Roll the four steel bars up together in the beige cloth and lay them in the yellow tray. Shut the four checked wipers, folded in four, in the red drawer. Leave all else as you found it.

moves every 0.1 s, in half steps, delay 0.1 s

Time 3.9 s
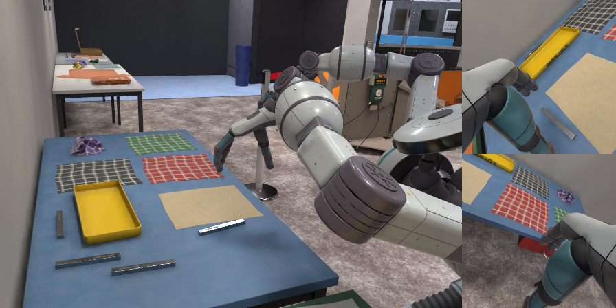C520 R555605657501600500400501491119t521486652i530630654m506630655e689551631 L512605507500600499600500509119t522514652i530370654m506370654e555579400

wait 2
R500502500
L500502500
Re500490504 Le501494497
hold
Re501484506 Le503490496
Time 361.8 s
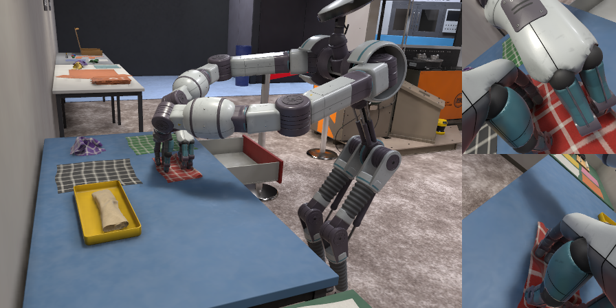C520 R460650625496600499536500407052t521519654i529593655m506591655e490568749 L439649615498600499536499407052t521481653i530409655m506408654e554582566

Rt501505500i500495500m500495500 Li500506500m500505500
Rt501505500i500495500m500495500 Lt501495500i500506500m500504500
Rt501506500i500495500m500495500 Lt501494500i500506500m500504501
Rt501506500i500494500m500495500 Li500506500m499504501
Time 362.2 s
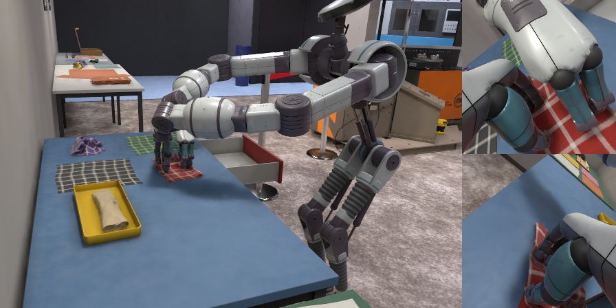C520 R460650625496600499536500407045t521521654i529588655m506585655e490568749 L439649615498600499536499407044t521479654i530415655m506413654e553582566

Rt501507500i500494500m500495500 Lt500494500i500506500m499504500
Rt501507500i501494500m500495500 Lt500494500i500507500m500505500
Rt500507500i501494500m500495500 Lt500493500i500507500m500505500
Rt500507500i500494500m500495500 Lt500493499i500507499m500505500
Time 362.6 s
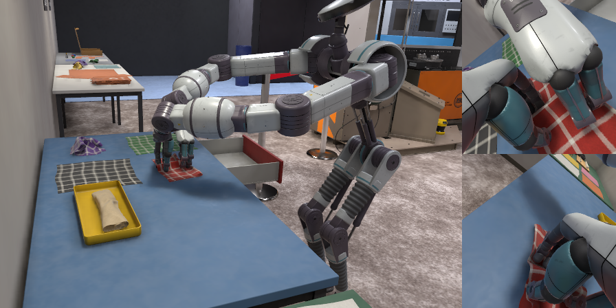C520 R460650625496600499536500407033t521527654i530581655m506579655e490568749 L439649615498600499536499407032t521474654i529423655m506419654e553582566

Rt500508500i500494500m500495500 Lt500493499i500507499m500505500
Rt501508500i500494500m500495500 Lt500493499i500507499m500505500
Rt501508500i500493500m500495500 Lt501495500m500504500
Rt501508499i500493499m500495500 Lt501495500i500505500m500504500
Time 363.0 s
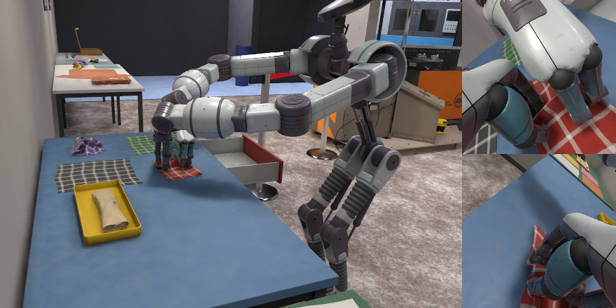C520 R459650625496600499536500407019t521534654i530574655m506573655e490568749 L439649615499600499536499407019t521468653i529430654m506426654e553582566

Rt501509499i500493499m500495500 Lt500495500i500504500m500504500
Rt500508499i500493499m500494499 Lt500494500i500505500m500504500
Ri500495500m500494500 Lt500494500i500506500m500504501
Rt500506500i500495500m500495500 Lt500494500i500506499m500504500
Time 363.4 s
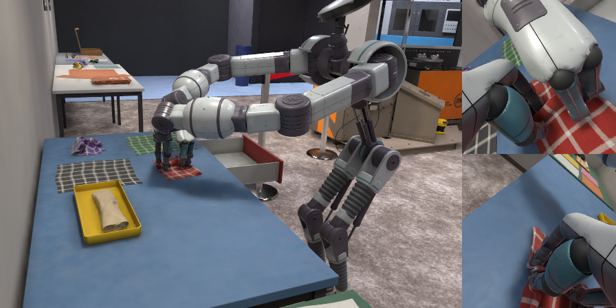C520 R460650625496600498536500407005t521541654i530567655m506567655e490568749 L440649615499600499536499407010t521463653i529435655m506431654e554582566

Rt501501500i500495500m500495500 Lt500494500m500504500
Ri500494499m500499499 Lt500494500m500505500
Rt502514496i499492497m501495498 Lt501498499
Rt503526492i499486494m501491496 Lt501499499m500505500
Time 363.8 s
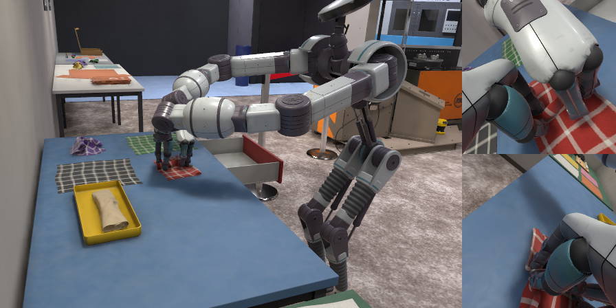C520 R460650624496600498536500407003t521541654i530564655m506566655e490568749 L440648615498600499536499407003t521461654i529440654m506436654e554582566

Rt504536486i499479490m501488494 Lt501487497i500506498m500502499
Lt503475493i499513495m500504497
Rm501489494 Lt504464487i499519491m501507495
Ri501479490 Lt504465487i499521490
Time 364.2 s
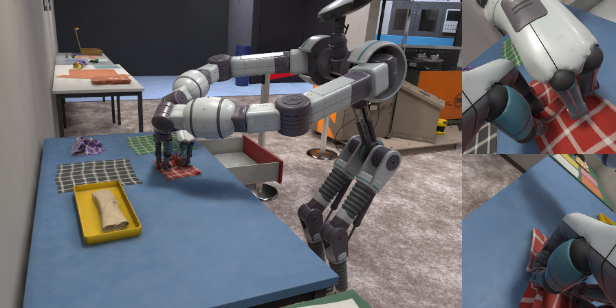C520 R460650625496600498536500407000t519545653i527564655m506564654e490568749 L440649615499600499536499407000t521459653i528439654m506438653e554582566

hold
Lm500507496
Lt504466487m500508496
hold
hold
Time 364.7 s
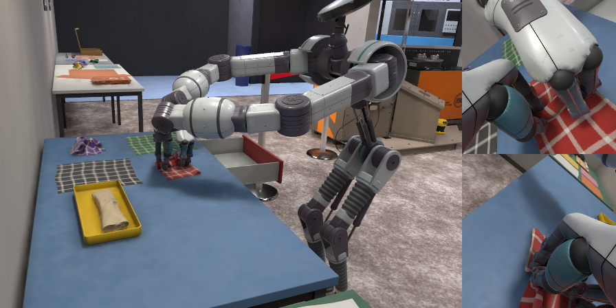C520 R460650625496600498536500407000t520546653i531563655m506564654e490568749 L439649615498600499536500407000t522458653i530437655m506438653e554582566

R498502501 L499504498
R499492503 L499494498
R499484503 L497486499e500488496
R500478500 L500480500e499482494
R502476499 L502476499
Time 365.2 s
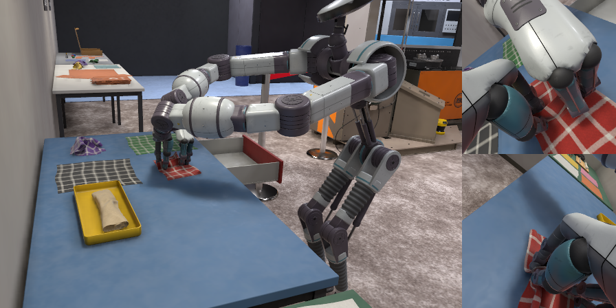C520 R459647625496600498536500407000t520546653i531563655m507564654e490567749 L439646615499600499536500407000t522457653i530437655m506438653e554580565

R503474501 L502478499
R501468502m500489495 L498470501
R499464503499500498500e499480507 L498464501497500499500
R501462502496500497500e499480507 L498460501
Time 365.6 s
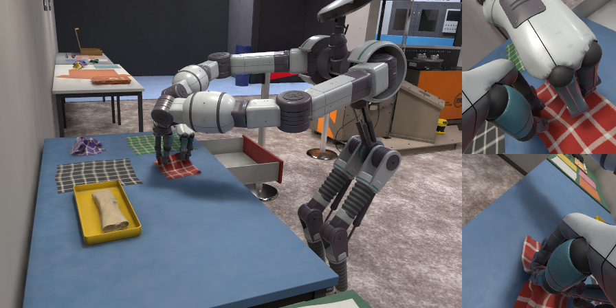C520 R459640625497600498536499407000t520546653i531563654m505563654e490563751 L439639615499600499536499407000t522457653i530437655m506439653e553577564

R502460504 L501462502497500499500
R501458502497500499500 L500460500497500499500
R504460503497500499500 L500460500496500497500
R505462506496500497500 L502462504496502497500
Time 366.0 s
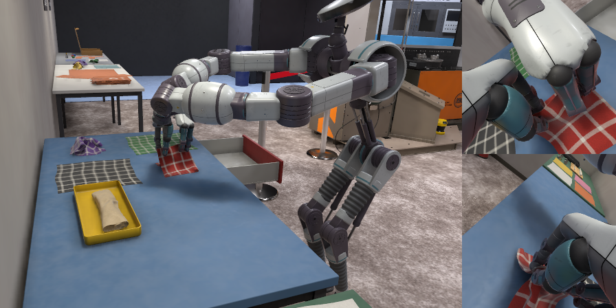C520 R460632625497600496536497407000t520546653i531563654m505563654e490560753 L439631615499600497537497407000t522457653i530437655m506439653e553572563

R505460511496500497500e502484519 L504460509495502498500m501509496e496470500
R506460513495500498500e504482522 L506458513493500499500e496464497
R510458513495500498500 L508456512492500497500e496466500
R511460515494500496500 L508458512494500496500t503466486e495470503
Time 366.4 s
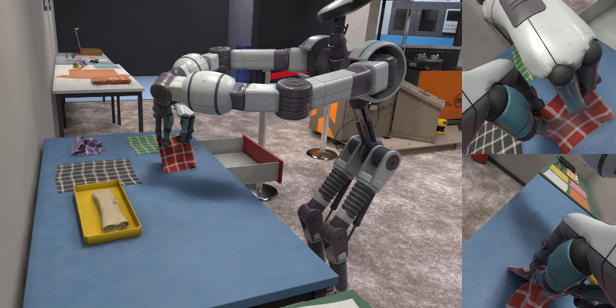C520 R461623627499600492536493407000t519546653i531563654m505563654e491557758 L440622617501600493536493407000t522457654i530437655m506439654e552565563

R510462513494500496500 L508462512495500498500
R505476506 L503476507
L501494502499500498500
R500502500 L499502498
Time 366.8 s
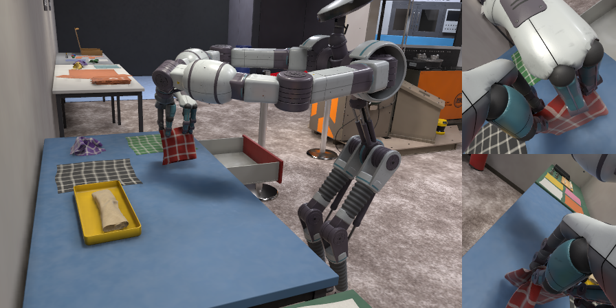C520 R462616629500599489536490407000t519546653i531563654m505563654e491556761 L442616619502599489536490407000t522457653i530437655m507439654e552562563

hold
hold
hold
hold
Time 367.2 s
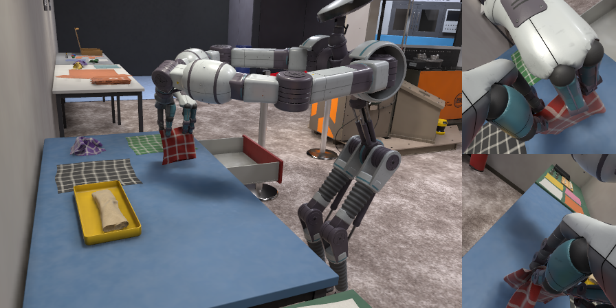C520 R462616629500599489536490407000t519546653i531563654m505563654e491556761 L442616619502599490536489407000t522457653i530437655m507439654e552562563

hold
hold
hold
hold
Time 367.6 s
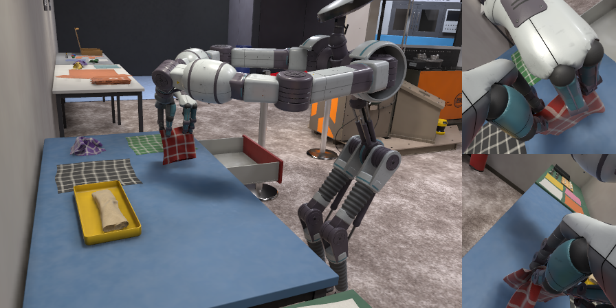C520 R462616629500599489536490407000t519546653i531563654m505563654e491556761 L442616619502599490536489407000t522457653i530437655m507439654e552562563

hold
hold
hold
hold
